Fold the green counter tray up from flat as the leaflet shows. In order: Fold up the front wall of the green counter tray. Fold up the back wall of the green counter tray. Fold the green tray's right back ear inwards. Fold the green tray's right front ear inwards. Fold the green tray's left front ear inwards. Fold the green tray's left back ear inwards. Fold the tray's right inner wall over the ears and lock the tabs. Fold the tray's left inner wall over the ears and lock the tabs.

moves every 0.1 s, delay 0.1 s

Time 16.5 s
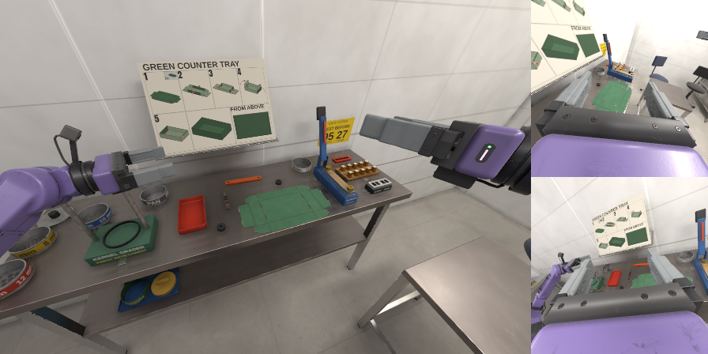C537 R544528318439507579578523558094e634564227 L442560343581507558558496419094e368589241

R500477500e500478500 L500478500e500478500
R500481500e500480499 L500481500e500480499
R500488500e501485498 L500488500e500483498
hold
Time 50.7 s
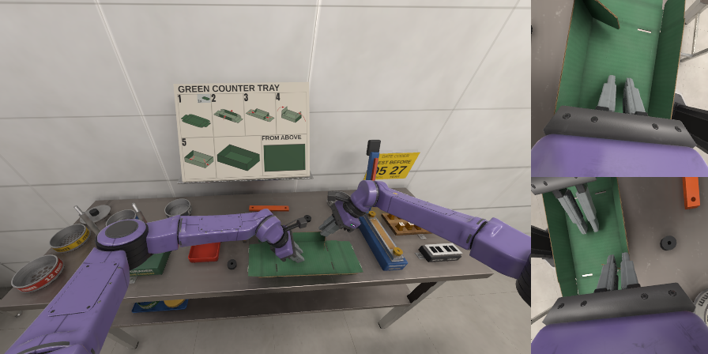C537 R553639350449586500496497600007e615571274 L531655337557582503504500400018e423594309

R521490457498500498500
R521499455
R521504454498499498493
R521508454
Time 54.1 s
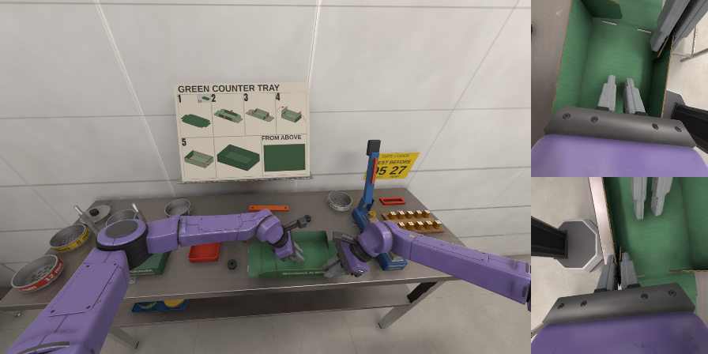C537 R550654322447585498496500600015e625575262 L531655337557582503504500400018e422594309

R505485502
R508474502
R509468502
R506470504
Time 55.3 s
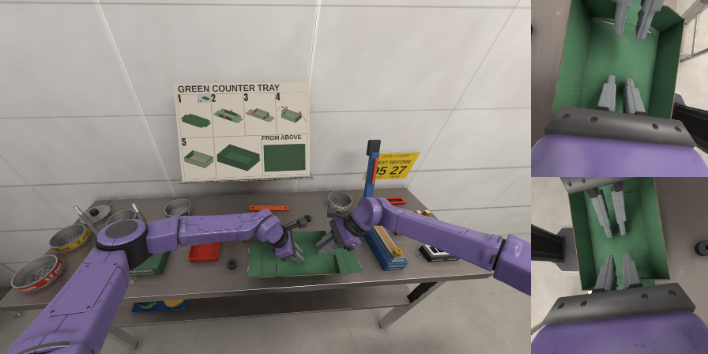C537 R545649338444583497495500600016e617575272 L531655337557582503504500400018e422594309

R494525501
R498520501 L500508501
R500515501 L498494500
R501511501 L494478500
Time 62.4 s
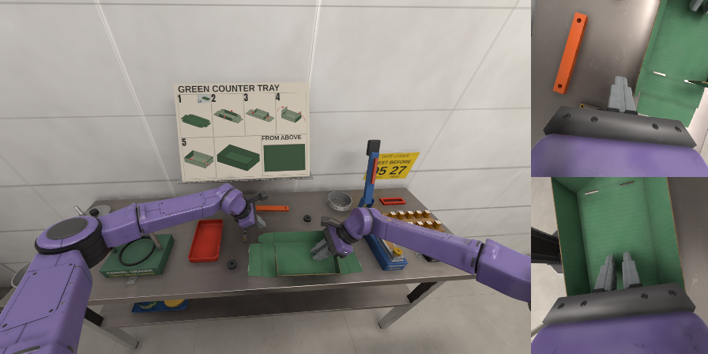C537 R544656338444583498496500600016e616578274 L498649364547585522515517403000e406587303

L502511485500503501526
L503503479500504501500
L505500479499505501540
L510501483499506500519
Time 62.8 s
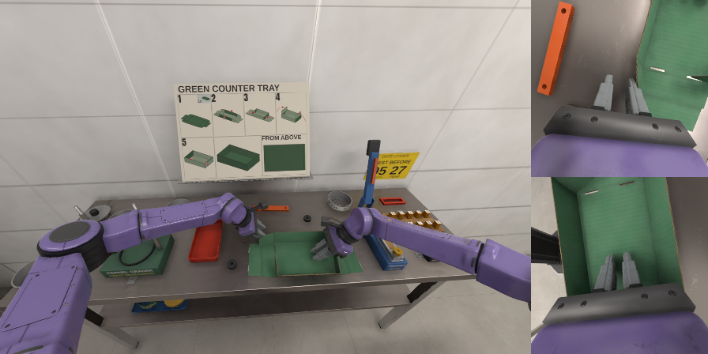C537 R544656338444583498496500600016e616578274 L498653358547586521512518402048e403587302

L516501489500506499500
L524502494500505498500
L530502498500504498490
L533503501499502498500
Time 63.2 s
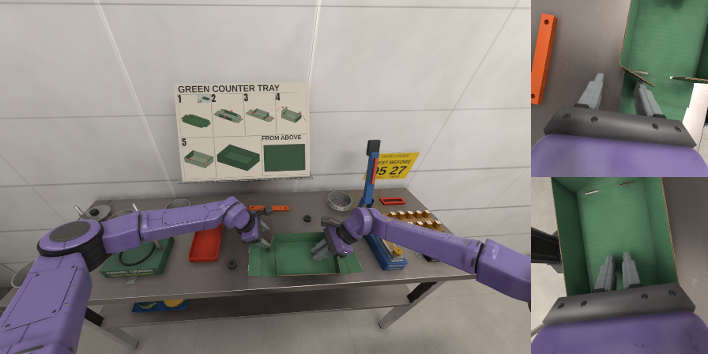C537 R544656338444583498496500600016e616578274 L505652353550585518505518402051e407588304

L533503503500501498484
L528504501500501497500
L523505499500501497500
L514504500
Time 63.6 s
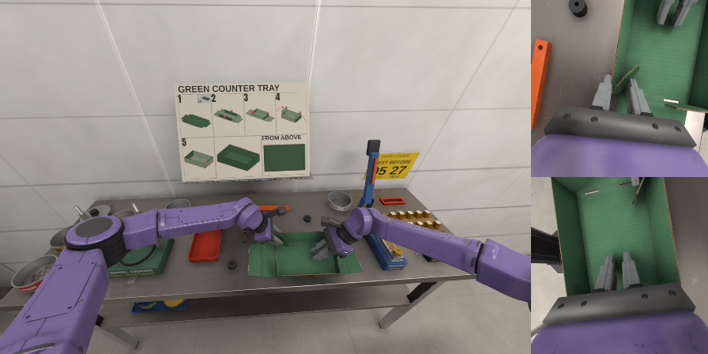C537 R544656338444583498496500600016e616578274 L515653353552583517504518402029e414589307

L507502501500500499486
hold
hold
hold
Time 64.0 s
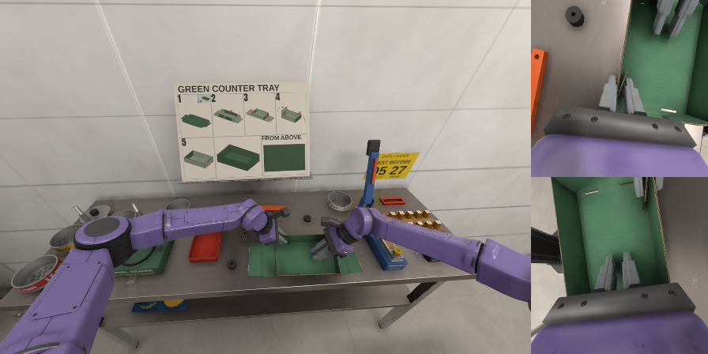C537 R544656338444583498496500600016e616578274 L518653353554583517504518402016e415590307

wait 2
L500500501499500500504
L499496501
L496485500
L494474498e489490497
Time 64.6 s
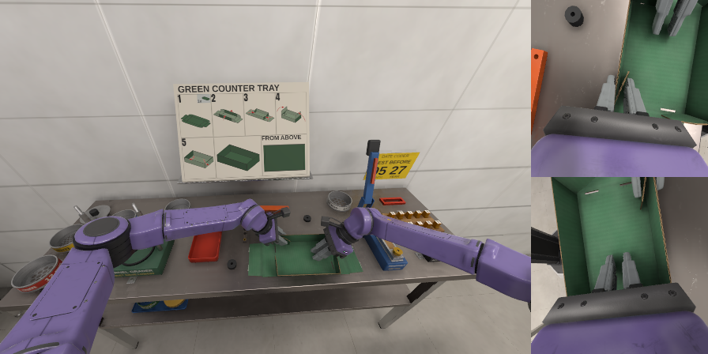C537 R544656338444583498496500600016e616578274 L517652352554583517504517402020e414589307

L493469496
L493470495499500501536
L493475490496500505500
L492481484493499509540
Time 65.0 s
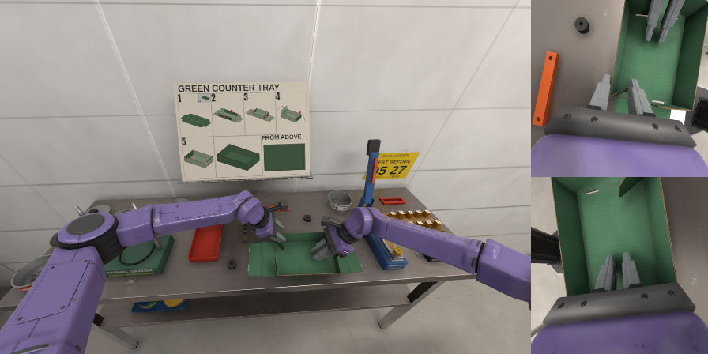C537 R544655338444583498496500600016e616578274 L515641350553583517504517402056e410583306

L492490478490499512536
L491498476489499513509
L490508477490499514500
L491515480491499513500
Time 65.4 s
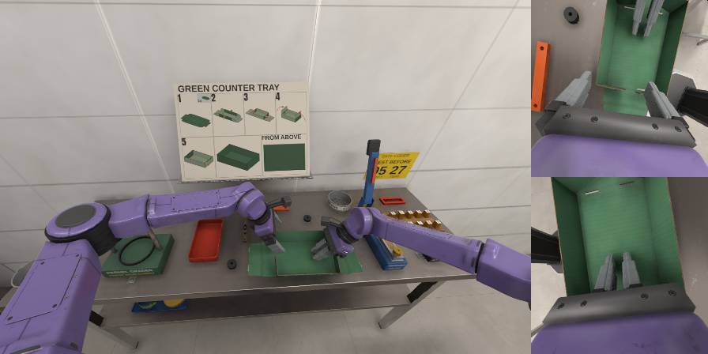C537 R544655338444583498496500600016e616578274 L511637342540591507504506400094e412577307

L494521487494499509500
L497525495
L500522501
L500516502500500500488
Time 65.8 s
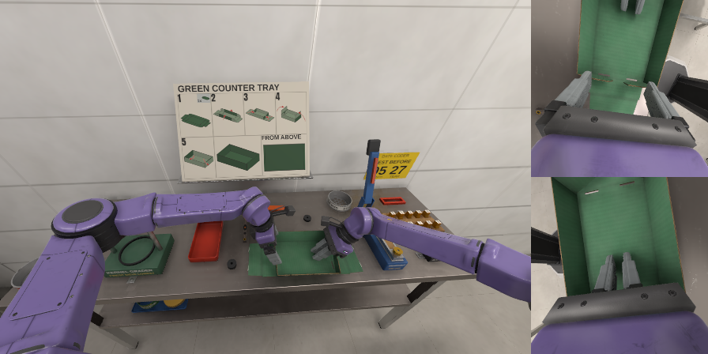C537 R544655338444583498496500600016e616578274 L509644337531595502504500400094e415578308

L500511502
L500511502499500500479
L500511503
L501508503499500501486
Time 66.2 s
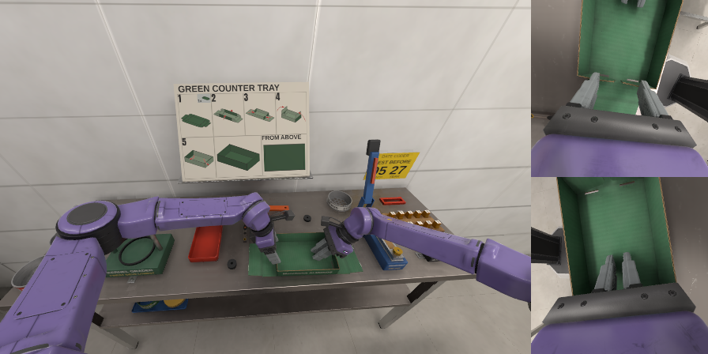C537 R544655338444583498496499600016e616578274 L509647337531595502504501400064e415579308

L501509503
R500509500 L501507503
R503495500 L501508503
R507479500 L501509503
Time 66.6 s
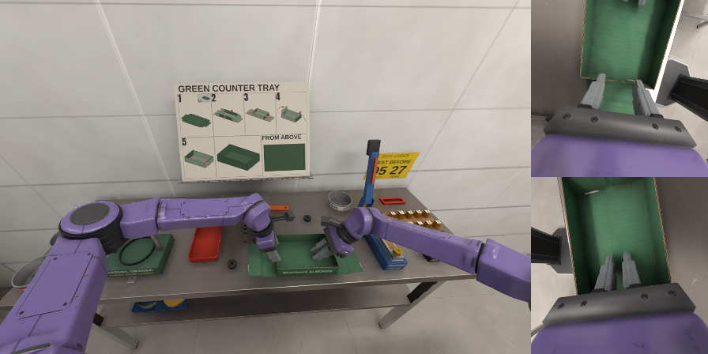C537 R544655338444583498496499600016e616578274 L509648337531595501504500400049e415579308

R512462502 L500509503500500500500
R516456502500501500497
R516466503500508501500
R515478503500515501500
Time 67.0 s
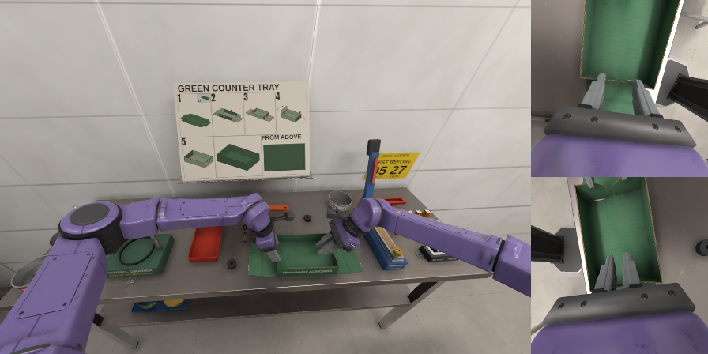C537 R548642338444583499497499600013e620572269 L509648337532595501504500400049e415579308

R516489503500521501500
R517494503500522500497
R518498503501522500500
R519500503501522500500
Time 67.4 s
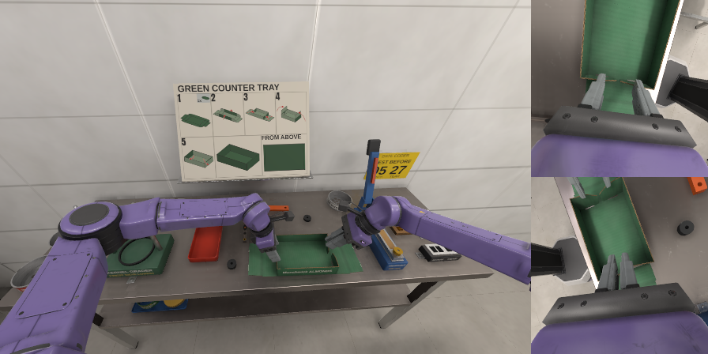C537 R554637338445583513522499598010e625571260 L509648337532595501504500400049e415579308

R520502503501522500500
R521503503500522500497
R522505503500522500500
R522506503500522500500
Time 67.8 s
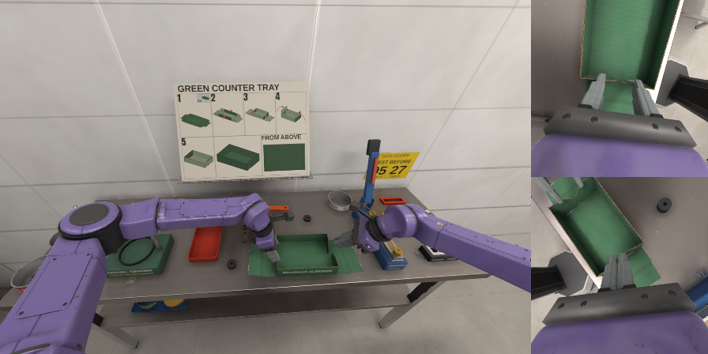C537 R561638339451582529548498587004e629571252 L509648337532595501504500400049e415579308

R522507502500523499500
R523507502500523499495
R522507502500522499500
R523507502500522500500
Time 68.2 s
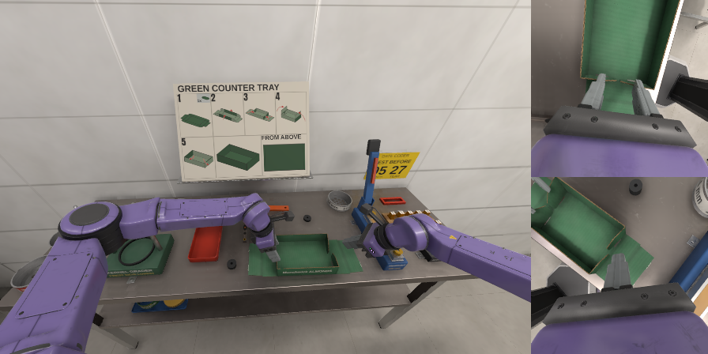C537 R570640339462583542571497570000e632572246 L509648337532595501504500400049e415579308

R522508502500522500500
R522508502500523500500
R522508501500523499500
R523509501500523499500
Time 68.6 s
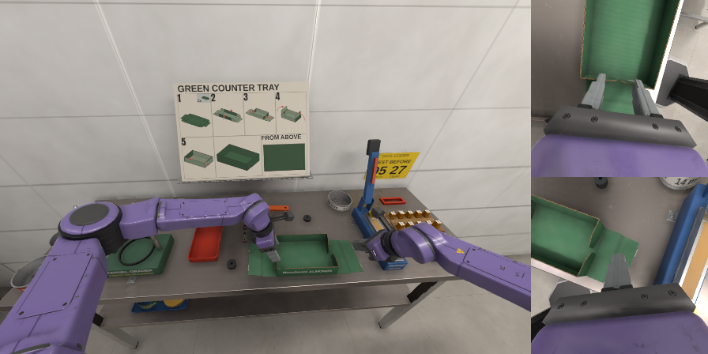C537 R578642339476582551588496547000e633573242 L509648337532595501504500400049e415579308

R523510501501522499500
R522511501501522499500
R520513501500522499500
R517514501500521500500
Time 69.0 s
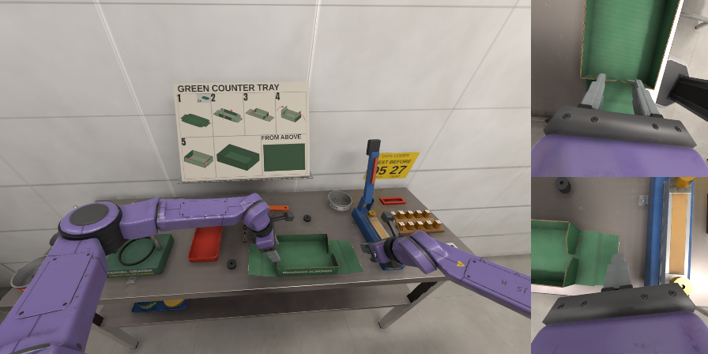C537 R586645339492582557598495521000e633574241 L509648337532595501504500400049e415579308

R511511501500515500500
hold
hold
hold
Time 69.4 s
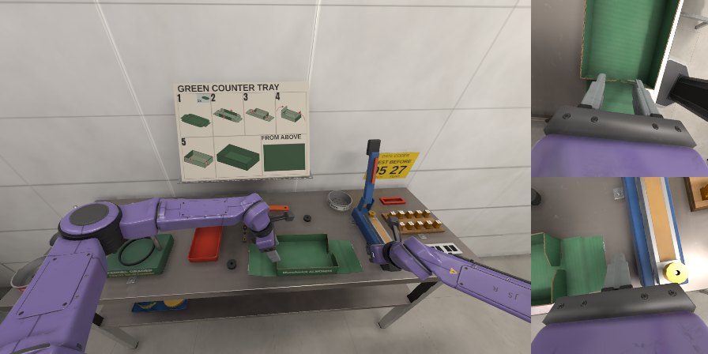C537 R590648338502582558600495504000e633574242 L509648337532595501504500400049e415579308

hold
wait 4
R493512502
R487522501
R487525501
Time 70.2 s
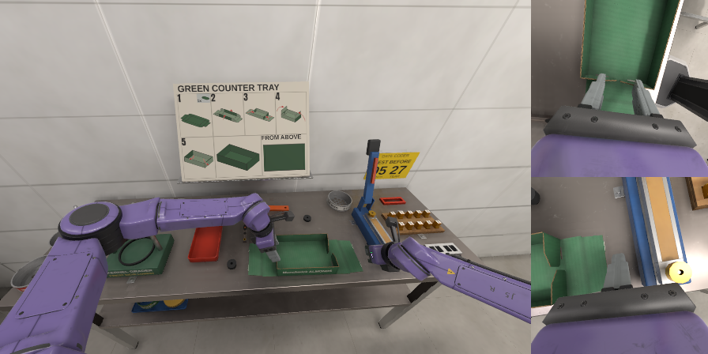C537 R588651339502582558600495504000e632574245 L509648337532595501504500400049e415579308

R492518501
R495509502
R494504501
R493503502
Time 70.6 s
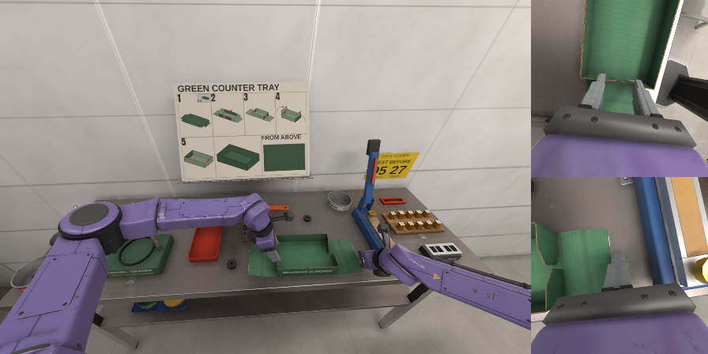C537 R585656338502582558600495504000e631575248 L509648337532595501504500400049e415579308

R492502502
R494501502
R496499502
R496495502
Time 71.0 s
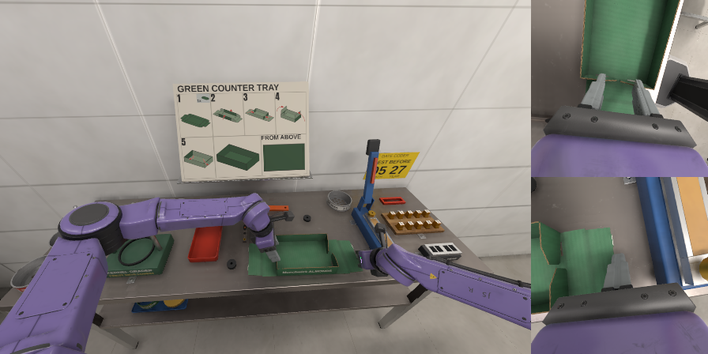C537 R583655338503582558600494504000e631575249 L509648337531595501504500400049e414579308

R496490502
R495485502
R494483502
R492481502
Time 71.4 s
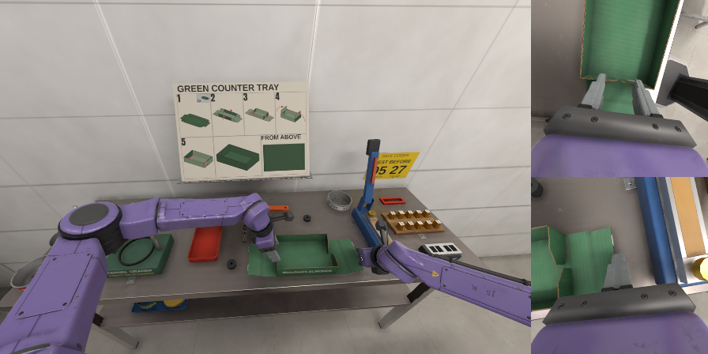C537 R583651338503582558600494504000e631573248 L509648337531595501504500400049e415579308

R491480501
R489480501
R488483501
R485488502
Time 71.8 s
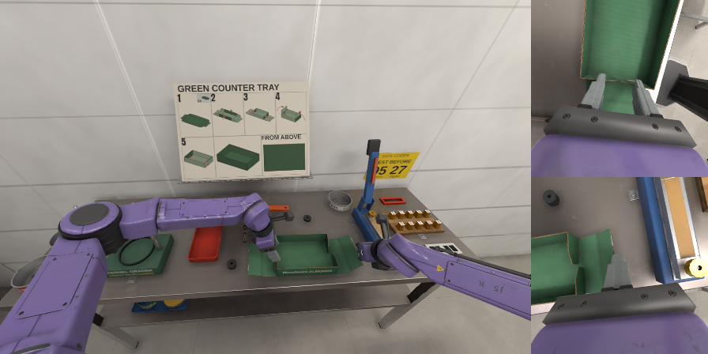C537 R580643338502582558600494504000e631571248 L509648337532595501504500400049e415579308

R486493502
R501500502500500501500
R518506503500500502500
R529516503500500504500
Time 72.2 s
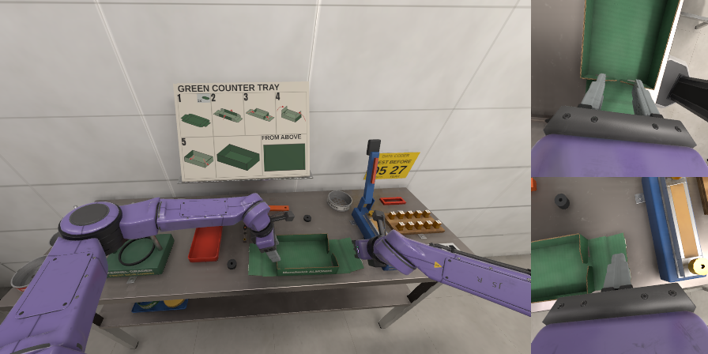C537 R579642338501582558600495504000e631571247 L510648336532595501504500400049e415579308

R529523505500500505500
R520526514
R511523524
R503515522
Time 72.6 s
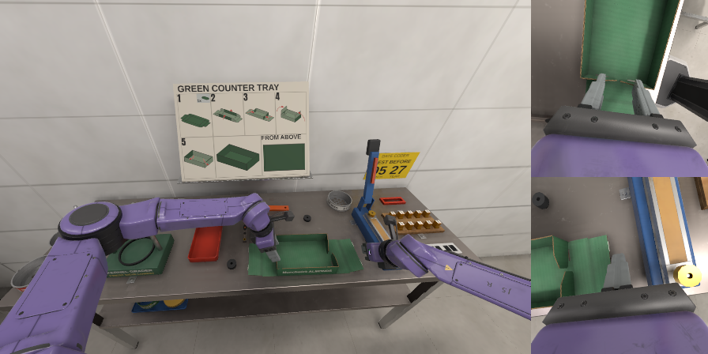C537 R587650342498582558600500504000e631574247 L509648337532595501504500400049e414579308

R501507513
hold
hold
hold
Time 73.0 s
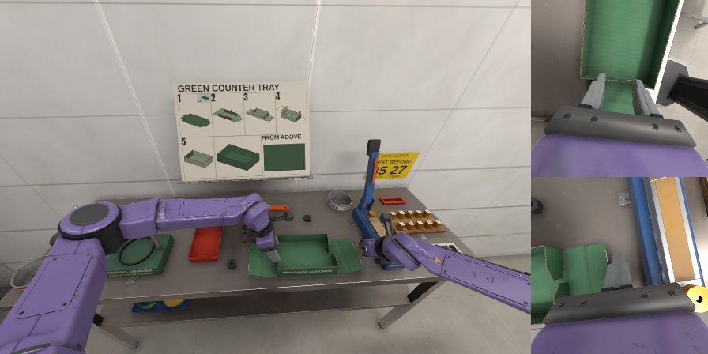C537 R587652345498582558600500504000e631573249 L509648337532595501504500400049e415579308

R498506501
R496511501
R495513501
R494511502499500499500
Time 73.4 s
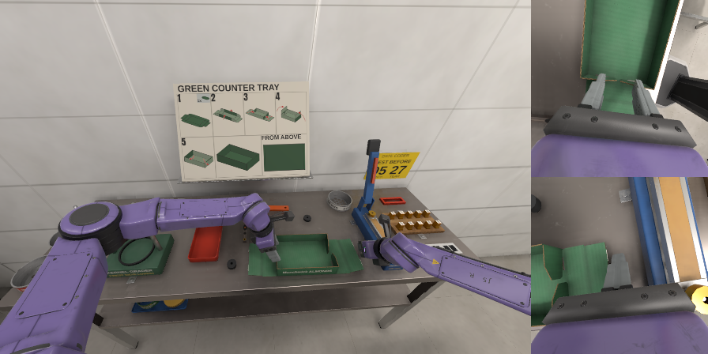C537 R586654345498582558600500504000e630574251 L509648337532595501504500400049e415579308

R491507502
R489504501
R489501501500500500500
R491498501500500501500
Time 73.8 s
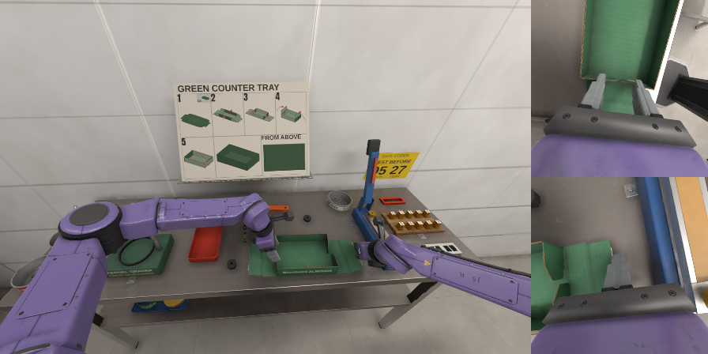C537 R583656345499582557600498503000e629574253 L509648337532595501504500400049e414579308

R488491501500499505500
R483484501499499510500
R477480500499498515500
R473480500499498518510
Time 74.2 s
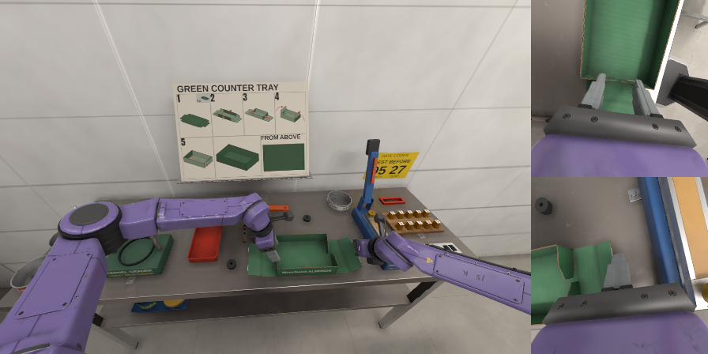C537 R579650345492581558600508503000e630573251 L509648337531595501504500400049e414579308

R474484500499499518500
R479486501499500517530
R481491501499500516500
R482495502499500515512
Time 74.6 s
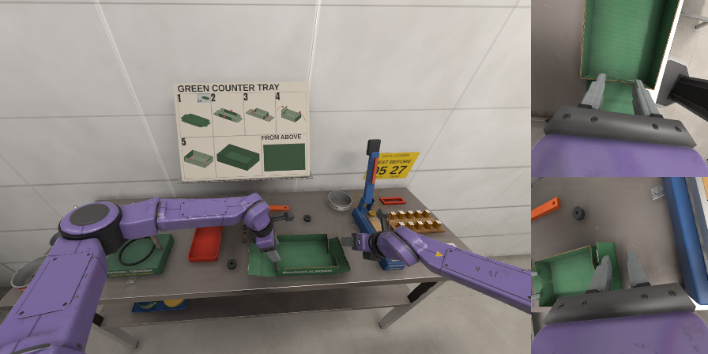C537 R571644344474578556596529503030e631574249 L509648337532595501504500400049e415579308

R480499502500500513500
R478502502500499510495
R475504501500499506500
R474505501500500502494
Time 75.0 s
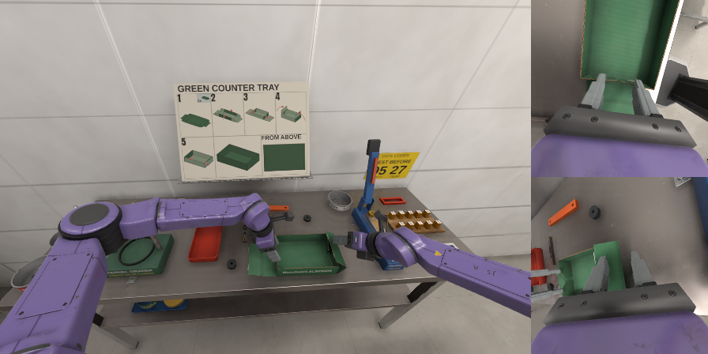C537 R563644344464574556591542504036e630575250 L509648337532595501504500400049e415579308

R478507503501500495500
R483510505501501488500
R491513508502501483500
R497515510503501482500
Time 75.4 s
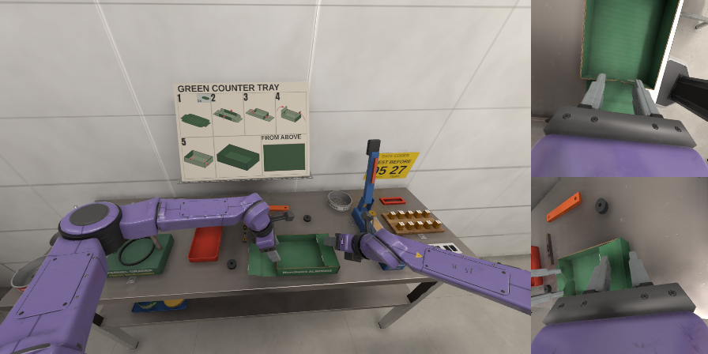C537 R556647345473577558595531503035e627574259 L509648337532595501504500400049e415580308

R502517511504501481500
R505517511504501481497
R505515510505500483500
R504512508504500486500
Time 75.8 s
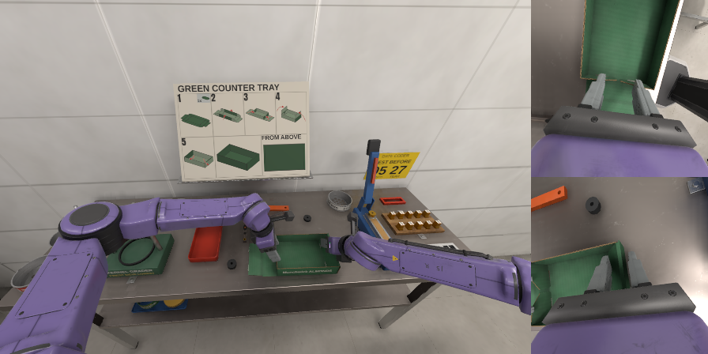C537 R557652348491578562600508504032e621573267 L509648337532595501504500400049e415579308

R502508505503500491500
R501505503
hold
hold
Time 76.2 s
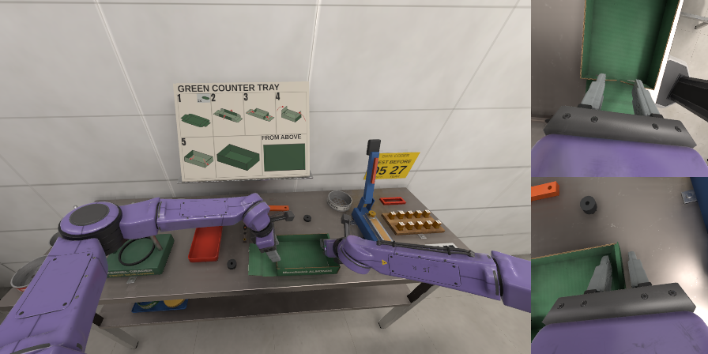C537 R558654349497576565600500504032e619573270 L509648337532595501504500400049e415579308

hold
R501502501499500500476
hold
hold
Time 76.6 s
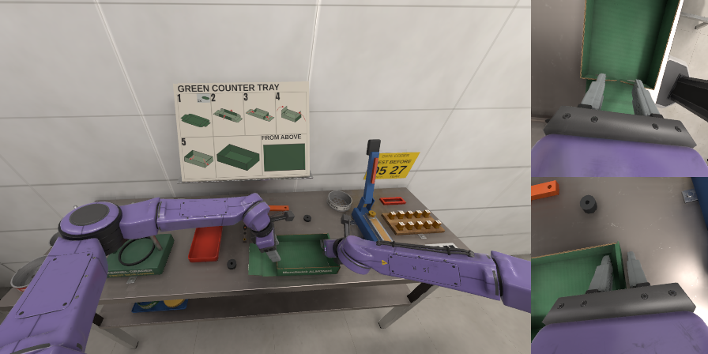C537 R558654349497576564600501504014e619573270 L510648337532595501504500400049e415580308

R500502502
hold
R499502502500500499500
hold
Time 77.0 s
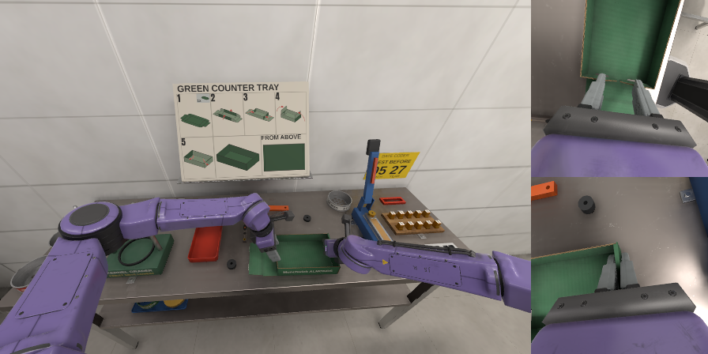C537 R558654349497577564600500504011e619573270 L509648337532595501504500400049e415580308

hold
hold
R498503503506500500500
R498505503511500500500
R498508503512500500500
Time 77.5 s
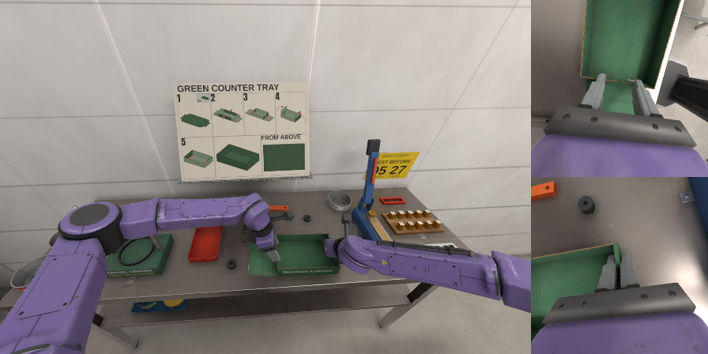C537 R558654350498574567600500503011e619574269 L509648337532595501504500400049e415580308

R498511502509500501500
hold
L500507501500500501503
R499509501502500500500 L500500501
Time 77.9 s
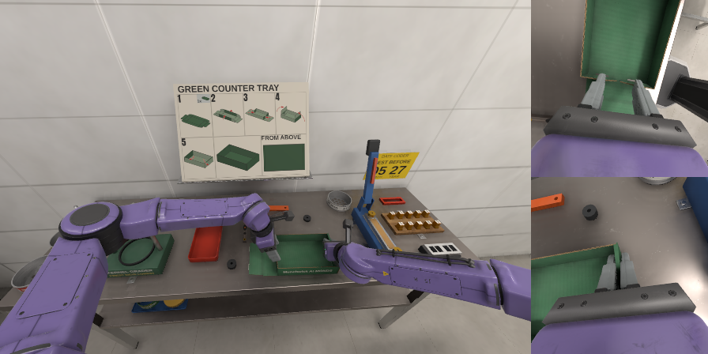C537 R558654350497568573600500503011e620576269 L509648337532595501504500400049e415580308

R499506501 L500491501500501501511
L500482501
R499505501502500499500 L500476501500499500492
L496479502501492499500
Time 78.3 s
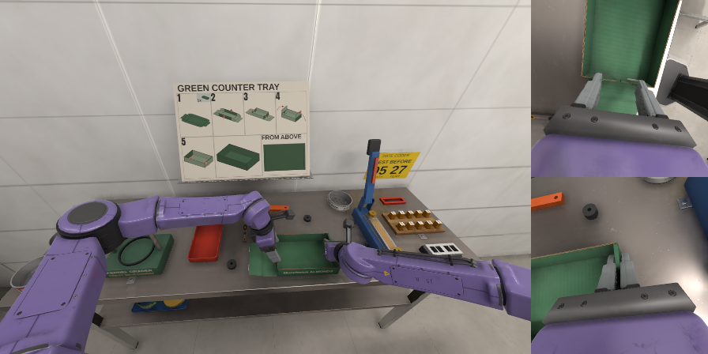C537 R558653349497569572600500504011e620575268 L509644336531595501504500400060e414576307

L491487503502484498485
L487494504503480497500
L485498504503478497492
L484501504503478497500e481505491
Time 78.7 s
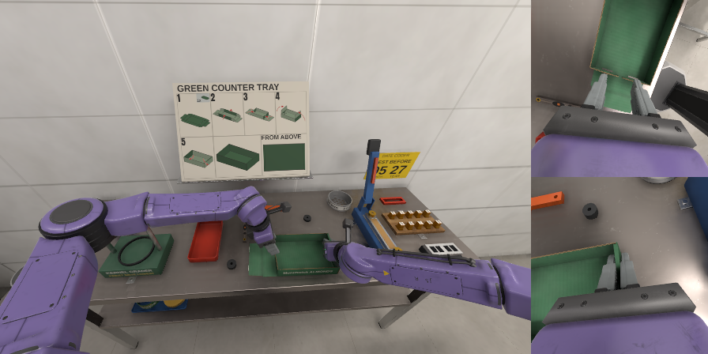C537 R558653349497569572600500504011e620575268 L506639337533594510523503403036e408575305

L484503504504478497492
L484503504504478497500
L484503504503478497491
L484504504503478497500
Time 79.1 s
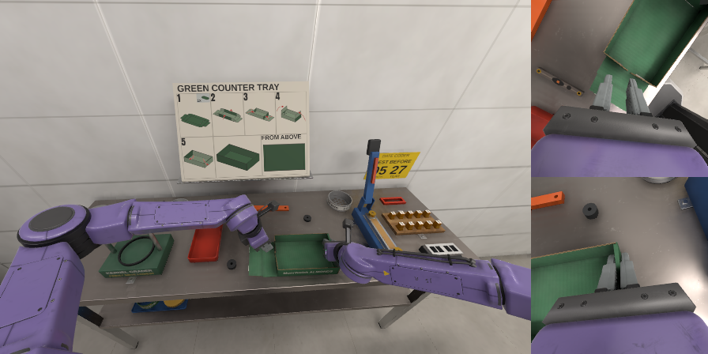C537 R558653349497569572600500504011e620575268 L500639338532592524549506413019e402577302

L484505503503478497492
L484505503503478497500
L483505504503478497496
L483506504503478497500
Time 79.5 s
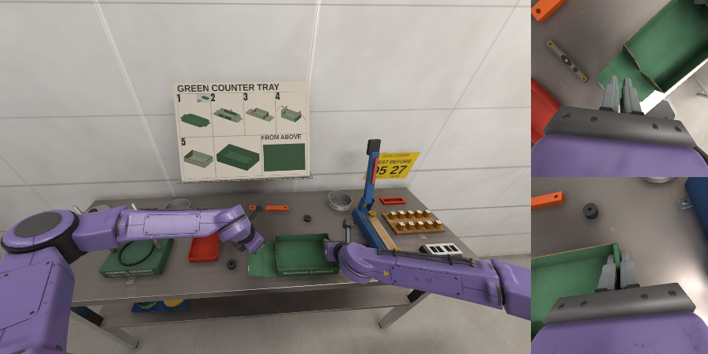C537 R558653349497569572600500504011e620575268 L494640339527589536572506431003e399578299

L483506503504478497495
L484506503504478497500
L484506503503478497500
L483507503503478497500
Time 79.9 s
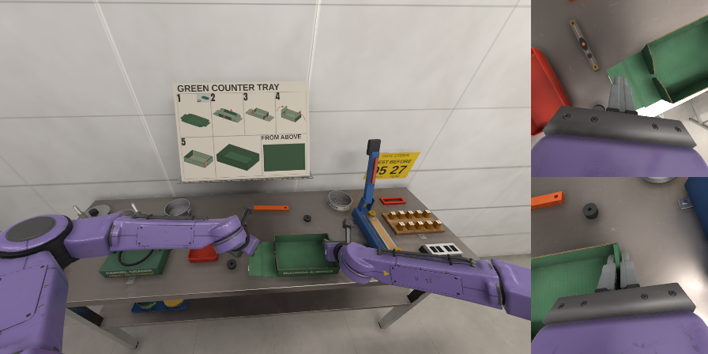C537 R558653349497569572600500504011e620575268 L488642340519587546588506454000e397579298

L483507503503478497500
L484508502503478497500
L485509502503478497500
L486511502503478497500e505508503
